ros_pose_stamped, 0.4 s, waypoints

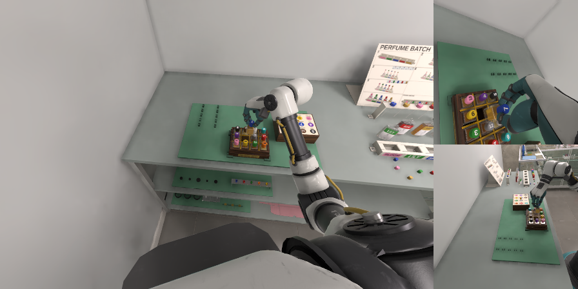R 494 -291 162, 2 0 -100, 91 42 2, 11, tips 15 33 124, 23 59 125, 6 60 126, -10 43 56, -22 42 51. Base. Camera 64 -24 673, 57 -16 -80, -28 -96 0
pose: {position: {x: 0.4942, y: -0.2906, z: 0.1621}, orientation: {x: 0.536, y: 0.844, z: 0.004, w: 0.007}}
gripper: {position: 0.0112}
thumb: {thumb_x: 0.0148, thumb_y: 0.0335, thumb_z: 0.1243}
index: {index_x: 0.0233, index_y: 0.0595, index_z: 0.1251}
middle: {middle_x: 0.0063, middle_y: 0.0598, middle_z: 0.1256}
ring: {ring_x: -0.0101, ring_y: 0.0428, ring_z: 0.0556}
little: {little_x: -0.0220, little_y: 0.0417, little_z: 0.0511}
base: {forward: 0.0000, left: 0.0000, turn_left: 0.000}

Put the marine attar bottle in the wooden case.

pose: {position: {x: 0.4991, y: -0.2791, z: 0.1303}, orientation: {x: 0.573, y: 0.820, z: 0.007, w: 0.010}}
gripper: {position: 0.0000}
thumb: {thumb_x: 0.0152, thumb_y: 0.0452, thumb_z: 0.1204}
index: {index_x: 0.0224, index_y: 0.0537, index_z: 0.1232}
middle: {middle_x: 0.0058, middle_y: 0.0538, middle_z: 0.1234}
ring: {ring_x: -0.0103, ring_y: 0.0430, ring_z: 0.0553}
little: {little_x: -0.0216, little_y: 0.0417, little_z: 0.0511}
base: {forward: -0.0001, left: -0.0002, turn_left: 0.000}
